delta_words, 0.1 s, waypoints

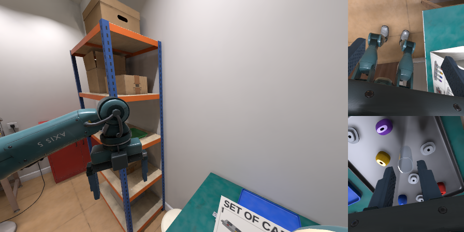R 644 552 239, -1 100 0, 56 0 -83, 32. L -142 260 267, 0 100 0, 88 0 47, 110. Base. Camera 632, 0 24 97, 100 0 0

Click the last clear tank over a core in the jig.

R down 1 tipaway 0 L right 0 B500500500
